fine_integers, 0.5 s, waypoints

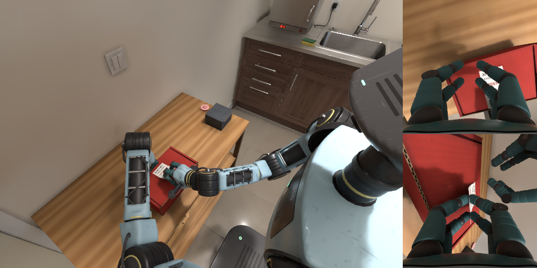R 500 27 119, 81 -4 -59, 59 -2 81, 0, tips 18 -7 130, 19 5 131, -19 6 131, -19 -5 130. L 589 76 139, 26 -7 -96, -29 -96 -1, 21, tips 18 19 131, 19 -19 131, -19 -19 131, -19 19 131. Base. Camera 194 278 789, 36 -55 -75, -83 -56 2
49999,2720,11874,16842,16136,8216,0,1843,-695,12974,1857,469,13066,-1857,617,13090,-1857,-512,13040,58919,7561,13882,30487,-4562,4212,2136,1846,1887,13097,1857,-1870,13119,-1857,-1880,13145,-1857,1871,13128,0,0,0

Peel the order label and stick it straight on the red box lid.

49535,2602,10982,16893,16122,8245,0,1844,-58,12727,1857,-1009,12286,-1857,-1007,12278,-1857,893,12339,57451,2192,10246,30867,-4632,2409,2142,1844,1851,13103,1857,-1807,13122,-1857,-1892,13140,-1857,1841,13140,2,-9,-1
